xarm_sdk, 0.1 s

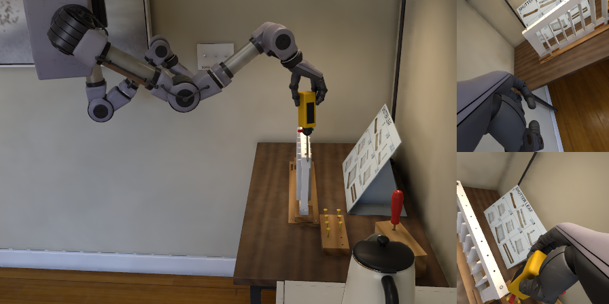R 690 -220 408, -2 -2 -100, 97 24 -3, 35, tips 16 22 124, 23 72 126, 5 72 126, -13 72 121, -32 67 109. L 370 285 307, -12 5 -99, -99 0 12, 9, tips 15 -29 108, 22 -63 109, 5 -43 74, -11 -40 66, -27 -37 60. Base. Camera 199 -1651 853, 16 91 -37, 98 -18 -3
right.set_servo_cartesian([689.9, -220.1, 407.8, -178.4, 0.9, 103.8])
right.set_gripper_position(313)
right.move_thumb(15.6, 22.0, 124.1)
right.move_index(22.8, 72.4, 125.5)
right.move_middle(5.0, 72.3, 125.7)
right.move_ring(-13.0, 71.9, 120.8)
right.move_little(-32.2, 66.6, 109.0)
left.set_servo_cartesian([369.8, 285.5, 306.6, 172.8, 2.8, -90.4])
left.set_gripper_position(79)
left.move_thumb(15.4, -29.3, 107.8)
left.move_index(22.4, -63.1, 109.3)
left.move_middle(5.0, -43.3, 73.8)
left.move_ring(-11.3, -40.1, 66.0)
left.move_little(-27.0, -37.4, 59.5)
base.move(0.0, 0.0, 0.0)

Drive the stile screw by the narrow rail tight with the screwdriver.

right.set_servo_cartesian([691.3, -219.3, 403.8, -178.8, 0.5, 103.9])
right.set_gripper_position(184)
right.move_thumb(21.9, 70.0, 101.1)
right.move_index(20.7, 44.1, 116.1)
right.move_middle(5.0, 57.0, 121.2)
right.move_ring(-13.0, 65.4, 119.6)
right.move_little(-32.6, 66.4, 109.0)
left.set_servo_cartesian([370.0, 285.7, 306.4, 172.9, 2.8, -90.4])
left.set_gripper_position(80)
left.move_index(22.3, -63.2, 109.3)
left.move_middle(5.0, -43.5, 73.1)
left.move_ring(-11.4, -40.1, 65.3)
left.move_little(-27.3, -37.3, 58.9)
base.move(0.1, 0.0, 0.0)
